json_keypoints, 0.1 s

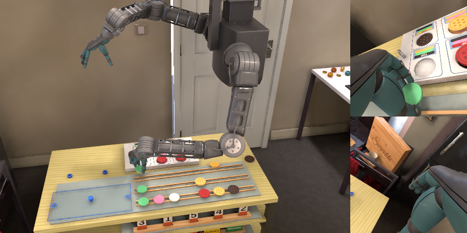R 637 -9 488, 0 0 -100, 100 0 0, 96, tips 15 -12 123, 21 106 124, 4 106 125, -13 107 122. L 490 227 51, 0 0 -100, -43 90 0, 41, tips 15 -18 125, 24 -74 125, 6 -75 125, -10 -41 62. Base. Camera 512 1425 1095, -13 -83 -54, -99 16 -1
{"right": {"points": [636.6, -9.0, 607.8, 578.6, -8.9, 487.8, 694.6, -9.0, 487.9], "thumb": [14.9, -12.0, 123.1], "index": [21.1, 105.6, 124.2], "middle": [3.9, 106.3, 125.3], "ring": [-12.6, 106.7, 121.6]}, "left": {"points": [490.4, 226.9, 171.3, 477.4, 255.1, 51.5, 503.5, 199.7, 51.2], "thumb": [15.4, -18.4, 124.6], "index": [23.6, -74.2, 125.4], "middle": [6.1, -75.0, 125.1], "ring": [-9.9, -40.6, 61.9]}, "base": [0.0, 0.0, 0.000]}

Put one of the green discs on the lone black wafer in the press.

{"right": {"points": [636.6, -9.2, 608.0, 578.6, -9.1, 488.0, 694.6, -9.2, 488.0]}, "left": {"points": [485.7, 175.8, 174.2, 475.4, 197.0, 54.3, 495.9, 155.4, 54.1], "thumb": [15.5, -21.9, 124.3], "index": [23.6, -71.9, 125.3], "middle": [6.1, -73.9, 125.0], "ring": [-9.8, -40.5, 61.8]}, "base": [-0.1, 0.0, 0.000]}
